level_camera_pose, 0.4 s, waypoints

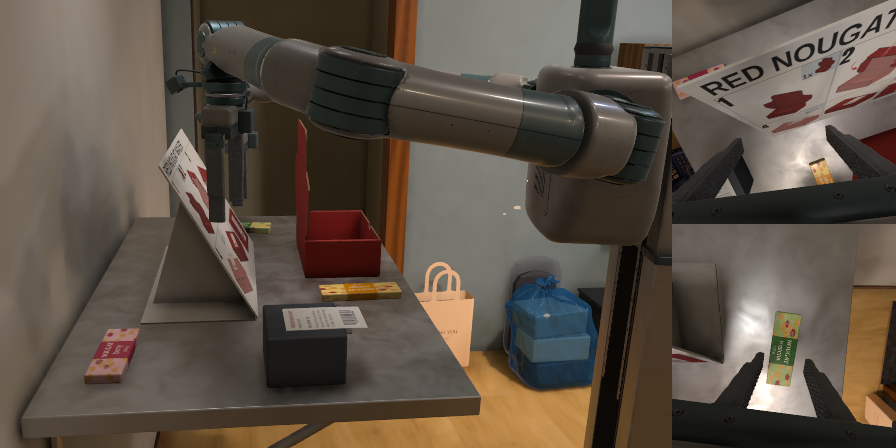R -223 386 1585, 1 100 1, 1 -1 100, 62. L -175 278 1094, 0 100 0, 7 0 100, 128. Base. Camera 468, 1 27 96, 100 -2 0
R444596646501600501501499600062 L456570524500600500507500600128 B500500500

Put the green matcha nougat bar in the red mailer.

R444613646500600501502499600062
